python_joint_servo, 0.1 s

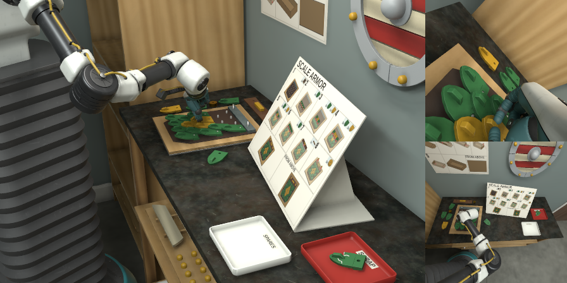R joints -11 49 105 76 -54 -63, 396 -360 32, 25 -4 -97, 49 87 9, 0, tips 18 35 107, 19 55 109, 7 44 66, -10 42 58, -22 41 53. Torso joints 456. Base. Camera -675 -1574 748, 61 66 -44, 72 -69 -4
arm.servo_j([-0.195, 0.863, 1.839, 1.332, -0.937, -1.098])
arm.gripper.move(0.000)
arm.move_thumb(0.018, 0.035, 0.107)
arm.move_index(0.019, 0.055, 0.109)
arm.move_middle(0.007, 0.044, 0.066)
arm.move_ring(-0.010, 0.042, 0.058)
arm.move_little(-0.022, 0.041, 0.053)
torso.move(0.456)
base.move(0.000, 0.000, 0.000)

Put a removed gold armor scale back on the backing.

arm.gripper.move(0.003)
arm.move_thumb(0.018, 0.032, 0.107)
arm.move_index(0.019, 0.057, 0.108)
